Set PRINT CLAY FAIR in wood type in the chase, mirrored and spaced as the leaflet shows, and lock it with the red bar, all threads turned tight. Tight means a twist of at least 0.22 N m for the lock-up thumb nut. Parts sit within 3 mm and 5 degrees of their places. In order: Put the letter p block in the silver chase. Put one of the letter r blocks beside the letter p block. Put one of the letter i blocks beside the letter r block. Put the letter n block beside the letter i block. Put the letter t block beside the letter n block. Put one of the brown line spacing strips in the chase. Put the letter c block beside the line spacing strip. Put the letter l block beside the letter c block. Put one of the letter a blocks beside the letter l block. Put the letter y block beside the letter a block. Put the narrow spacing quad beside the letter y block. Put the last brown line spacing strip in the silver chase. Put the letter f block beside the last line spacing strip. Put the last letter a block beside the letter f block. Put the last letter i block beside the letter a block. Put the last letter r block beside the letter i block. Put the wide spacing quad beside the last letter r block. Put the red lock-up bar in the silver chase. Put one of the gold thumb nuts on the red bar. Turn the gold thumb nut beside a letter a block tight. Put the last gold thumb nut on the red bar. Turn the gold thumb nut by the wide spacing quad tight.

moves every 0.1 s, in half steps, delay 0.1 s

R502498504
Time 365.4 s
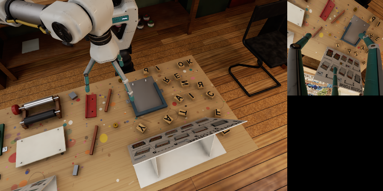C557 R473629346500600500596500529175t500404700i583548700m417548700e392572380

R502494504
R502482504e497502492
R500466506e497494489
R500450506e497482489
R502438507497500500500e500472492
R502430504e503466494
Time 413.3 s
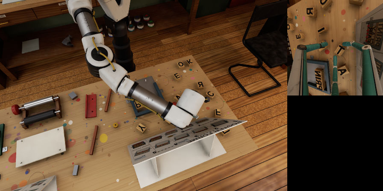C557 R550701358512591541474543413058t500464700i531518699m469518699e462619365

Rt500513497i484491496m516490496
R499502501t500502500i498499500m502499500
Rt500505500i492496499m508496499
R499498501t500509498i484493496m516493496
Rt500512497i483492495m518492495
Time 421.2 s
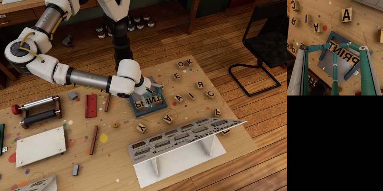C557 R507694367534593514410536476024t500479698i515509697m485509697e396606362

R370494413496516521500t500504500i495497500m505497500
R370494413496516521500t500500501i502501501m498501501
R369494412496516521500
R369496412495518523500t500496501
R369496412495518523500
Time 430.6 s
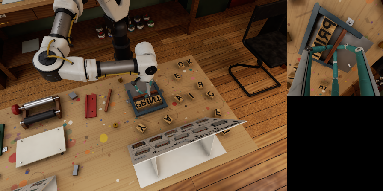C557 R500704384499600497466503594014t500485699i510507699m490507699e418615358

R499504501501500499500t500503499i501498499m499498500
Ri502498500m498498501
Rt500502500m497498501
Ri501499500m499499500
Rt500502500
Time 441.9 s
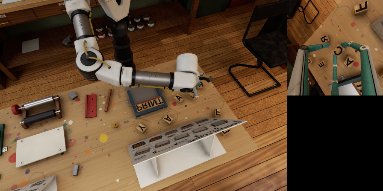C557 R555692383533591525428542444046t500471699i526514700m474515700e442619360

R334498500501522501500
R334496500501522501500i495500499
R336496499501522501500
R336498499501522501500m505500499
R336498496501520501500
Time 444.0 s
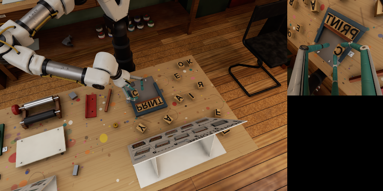C557 R490694380539591515415542469046t500471699i526514699m474515699e376605371

R500518503
R500524503
R500526503
R497524503
R497520503i493499499
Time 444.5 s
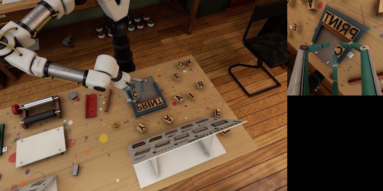C557 R490699380539591515415542468046t500471699i526514699m474515699e377607371

R497514503500500500500
Rt500497500i496501499m503501499
R503500503t500494500i499503499m500503499
R506496506i501503499m499503499
R506494506i501503500m499503500
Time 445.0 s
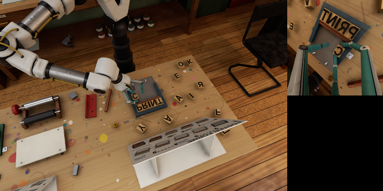C557 R490701380539591515415542468052t500466699i526517699m473517699e378608371

Ri501501500m499502500
Ri503500500m498500500
Ri503499500m497499500
Rm498499501
hold
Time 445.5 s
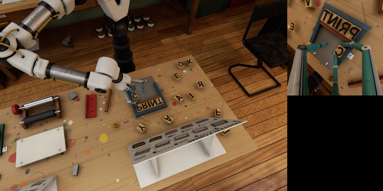C557 R490701380539591515415542468057t500465699i530517699m470518700e378608371

R500488503
R500470503
R499444501
R497416500
R486414489
R467434468
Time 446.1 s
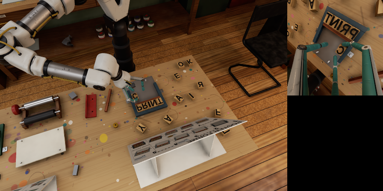C557 R490692380539591515415542468057t500465699i530517699m470518700e375604372

R446464449
R430486434
R433496437
R451498453
R471500472
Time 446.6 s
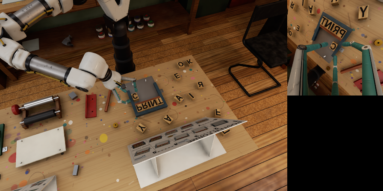C557 R479686369539591515415542468057t500465699i530517699m470518700e366598378

hold
hold
hold
hold
B500501504
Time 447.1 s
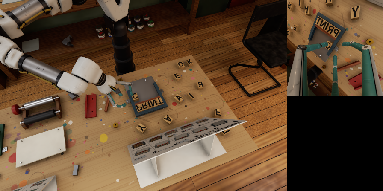C557 R476686366539591515415542468057t500465699i530517699m470518700e365598379

B500505516
B501510533
B501515549
B501519560
B501521567
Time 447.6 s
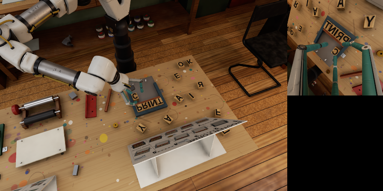C557 R497686373537591520420542457057t500465699i530517699m470518700e386598371

B501521569
B501519566
B501516557
B501512544
B501508528
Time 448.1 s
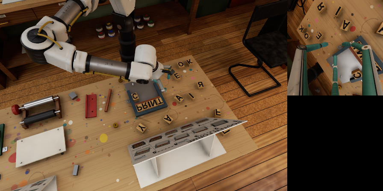C557 R530686393531591528432541439057t500465699i530517699m470518700e420598364

B501503514
B503501513
B508501526
R501498501 B513502543
B517503557
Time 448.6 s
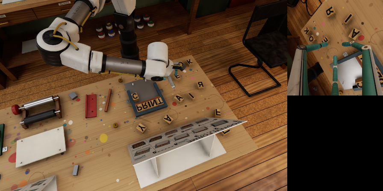C557 R541686396529591530437542434057t500465699i530517699m470518700e436598360

B520504566
B521504569
B520504566
B518503559
B514502547
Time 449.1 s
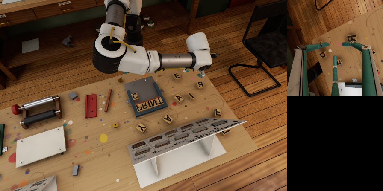C557 R575686415520591536454541421057t500465699i530517699m470518700e481598355

B509501531
B504500514
hold
hold
hold
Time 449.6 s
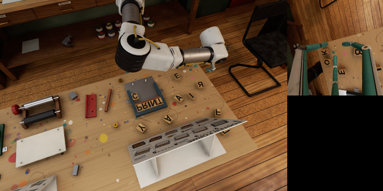C557 R582686420518591537459541419057t500465699i530517699m470518700e492598355

hold
hold
hold
R501498490497496500500t500499500i502501501m499500500
R508498471494490500500
R518498437489480500500
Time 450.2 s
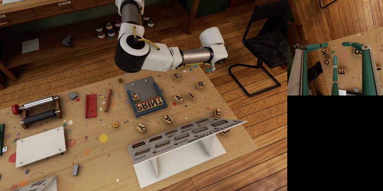C557 R582686418518591537460541418058t500464699i531518700m469518700e492598355

R530498407486472500500
R543498381482466502500
R554498367479462502500
R560496361479460502500
R563498358480460503500
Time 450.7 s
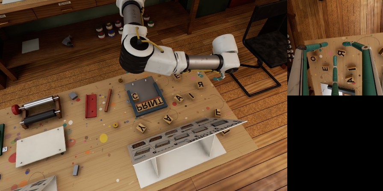C557 R589686398510595530478531408059t500464699i531518700m469518700e498601355

R564498357482458505500
R563498355480458506500
R557498356480456506500
R548498353482454508500e594512529
R530502349480450509500
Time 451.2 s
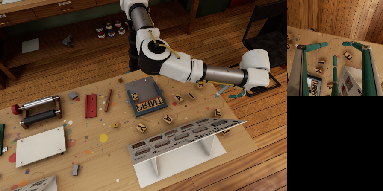C557 R602687367499598520506520402059t500464699i531518700m469518700e515606359

R511506348481446512500
R481520363482446513500
R459534387483450515500
R450540422486460512500
R458538454490474507500
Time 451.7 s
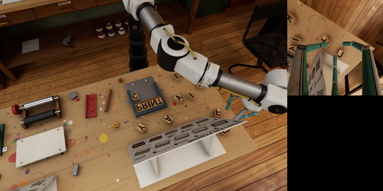C557 R599692337485599506541512410059t500464699i531518700m469518700e526607363

R473524480
R486512495
R494502500
hold
hold
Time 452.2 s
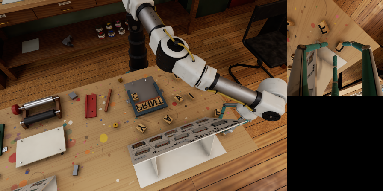C557 R596696333483599503546510412059t500464699i531518700m469518700e524607363

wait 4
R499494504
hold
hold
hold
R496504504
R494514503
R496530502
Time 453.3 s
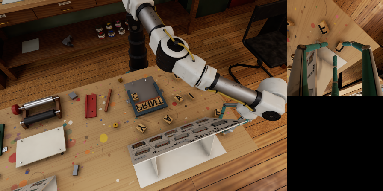C557 R596697334483599503546510412059t500464699i531518700m469518700e524608363

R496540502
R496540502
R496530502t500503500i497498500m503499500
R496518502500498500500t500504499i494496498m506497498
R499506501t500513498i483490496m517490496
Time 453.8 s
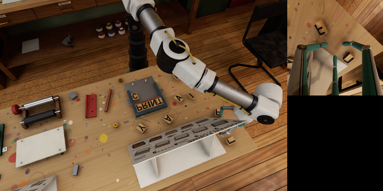C557 R595704333483598503546511412053t500467699i529516699m472516699e526611364

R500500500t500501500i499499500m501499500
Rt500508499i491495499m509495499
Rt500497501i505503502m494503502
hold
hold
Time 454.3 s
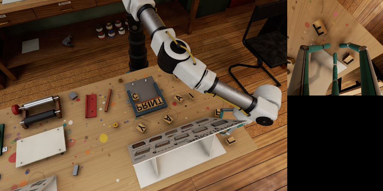C557 R596704333483598503547511412038t500473699i521512699m478512699e527611364

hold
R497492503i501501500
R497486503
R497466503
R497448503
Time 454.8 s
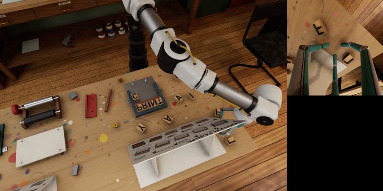C557 R596703333483598503547511412045t500471699i525515699m475514699e526610364

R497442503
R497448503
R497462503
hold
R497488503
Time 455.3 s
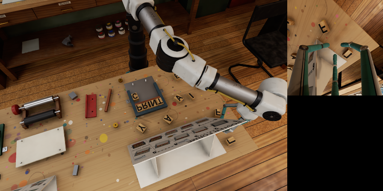C557 R596694333483599503547511412045t500471699i525515699m475514699e524607363

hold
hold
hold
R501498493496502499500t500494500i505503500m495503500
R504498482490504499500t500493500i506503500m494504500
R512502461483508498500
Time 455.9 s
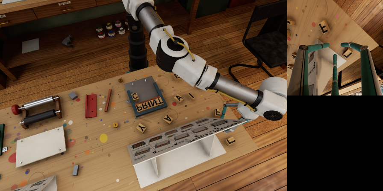C557 R596694331483599501546509412055t500466699i529517699m471517699e525607363

R517506447479512496500i502501500
R514510447480512495500
R512508459484508496500
R505504474489504497500
R503500489
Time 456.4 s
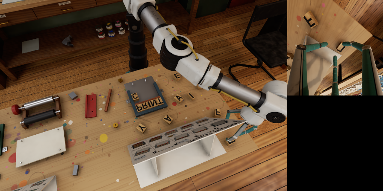C557 R599696321485598491540498408059t500464699i531518699m469518699e529607365

hold
hold
hold
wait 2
R494504506501502499500
R496514507
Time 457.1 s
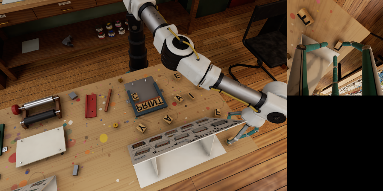C557 R600696320485598490540496408059t500464699i531518699m469518699e529607365

R495530509
R496542507
R496542507
R497532506t500502500i498499500m502499500
R497516503t500504499i494497499m505497499
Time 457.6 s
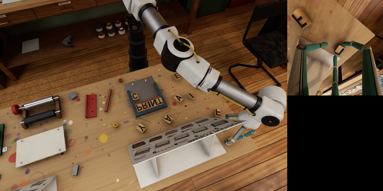C557 R599704321485598490539497408058t500464699i531518699m469518699e530611366

R497504500t500513497i483490496m517490496
Rt500503500i498499500m502499500
R499496501t500504500i492496499m508496499
Rt500509498i481492495m518492495
Rt500516496i475488492m525487492
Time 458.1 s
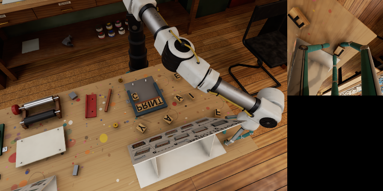C557 R599705321485598490539497408040t500476697i525511699m474511698e531611366

Rt500495502i500504501m501504501
R497496503i501508502m500507502
R497494503i501509502m500509502
R497488503i499506501m502505501
R497468503i499504500m502503500
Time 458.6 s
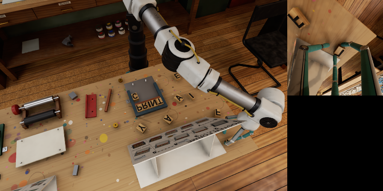C557 R600705321485598490539497408049t500471699i527518701m473518701e531611366

R497448503
R497440503i498500499m502499499
R494446503i497498499m503499499
R496462504m503498499
R497476503i497497499
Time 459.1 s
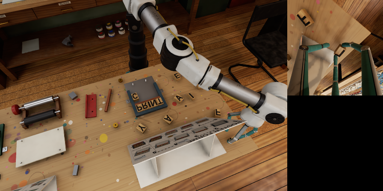C557 R599695321486598490539496408049t500471699i527517700m474517700e528607364

Rm503498499
Ri496497499
Rm503498499
hold
Ri496498499
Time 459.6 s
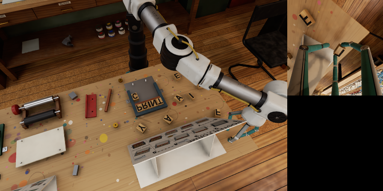C557 R600695321485598490539497408047t500471699i527515699m474515699e528607364

Ri495499499
R500496508500502500500m504499500
R506496517501504499500
R518494536500512497500
R534494563500524497500
